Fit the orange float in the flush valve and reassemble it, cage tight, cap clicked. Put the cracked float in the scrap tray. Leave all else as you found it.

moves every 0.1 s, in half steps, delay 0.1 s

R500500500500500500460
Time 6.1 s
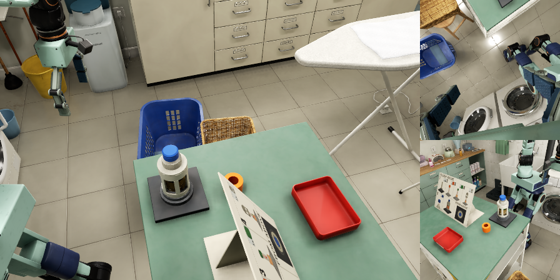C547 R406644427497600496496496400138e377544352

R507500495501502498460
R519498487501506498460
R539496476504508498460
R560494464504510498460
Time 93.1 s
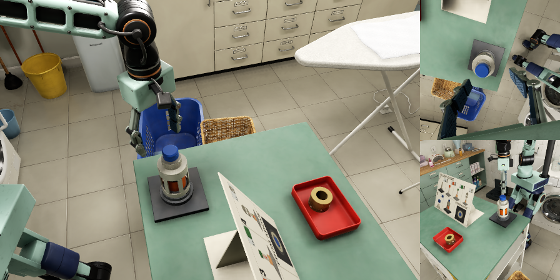C547 R466637380501600500430500428090e383547358

R465492483
R476496488
R485498493
hold
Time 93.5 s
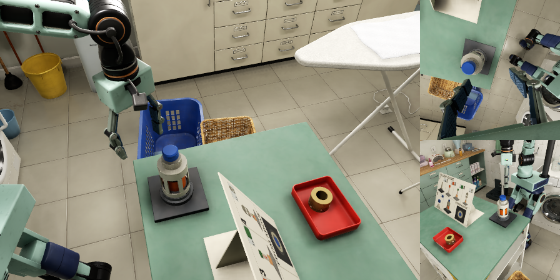C547 R457634376501600500430501428090e376543348

hold
hold
hold
hold
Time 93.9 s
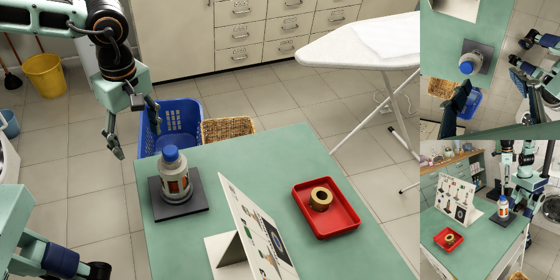C547 R457634376500600500430500428090e376543348

hold
hold
hold
hold
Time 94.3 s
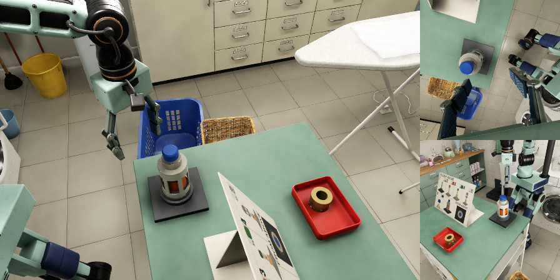C547 R457634376500600500430500428090e376543348

hold
hold
hold
hold
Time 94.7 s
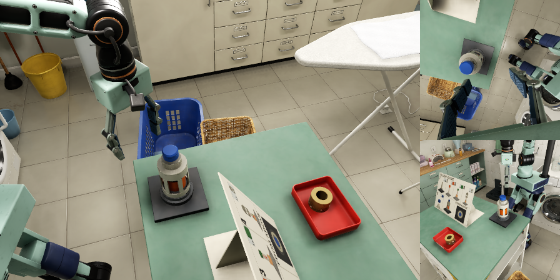C547 R457634376500600500430500428090e376543348

done
